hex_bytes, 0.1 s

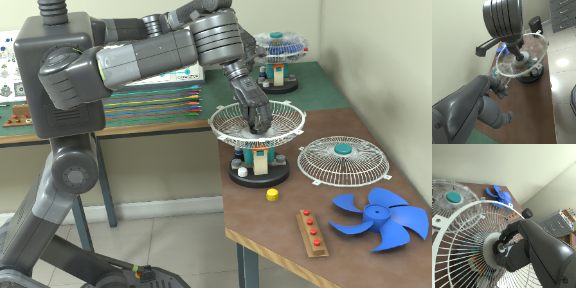R 71 543 1108, 0 100 0, 53 0 -85, 32, tips 15 23 124, 25 69 125, 7 70 125, -10 42 56, -22 42 51. L 36 460 1343, 0 100 0, -60 0 80, 37, tips 15 -21 124, 24 -72 125, 6 -73 125, -10 -40 66, -21 -39 60. Camera 688, -3 47 88, 100 7 0

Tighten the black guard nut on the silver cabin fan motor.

8008008007FC800A9FD228008008008008008008008008008008008008008008008008008008008008009E1800800800800800800800800800800800800800800800
